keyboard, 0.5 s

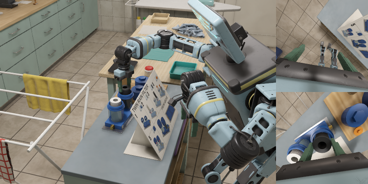R -83 906 1571, 1 100 0, 67 0 75, 57. L 197 794 1067, 0 100 0, -21 0 98, 110. Base. Camera 1876, -1 51 86, 100 1 0

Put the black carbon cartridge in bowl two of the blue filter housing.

R> f11 x14
